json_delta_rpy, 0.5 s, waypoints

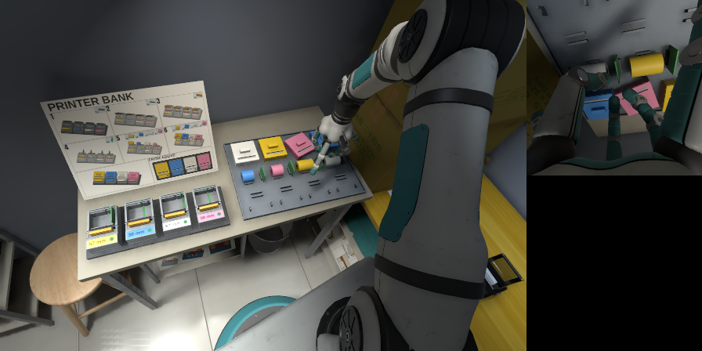R 517 -361 104, 0 0 -100, 98 22 0, 25, tips 0 -21 147, 113 -36 129, 12 16 147, -12 17 146, -113 -36 129. Base. Camera 148 174 815, 44 -34 -83, -49 -87 10

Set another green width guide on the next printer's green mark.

{"arm": {"position": {"x": -2.2, "y": 0.4, "z": -56.5}, "rotation": {"roll": 0.2, "pitch": -0.6, "yaw": 0.0}, "thumb": {"thumb_x": 0.0, "thumb_y": -0.1, "thumb_z": 0.0}, "index": {"index_x": 0.3, "index_y": 0.0, "index_z": -0.3}, "middle": {"middle_x": 0.0, "middle_y": -0.1, "middle_z": 0.0}, "ring": {"ring_x": -0.1, "ring_y": 0.0, "ring_z": 0.0}, "little": {"little_x": -0.3, "little_y": 0.0, "little_z": -0.3}}, "base": {"forward": -0.2, "left": 0.1, "turn_left": 0.0}}
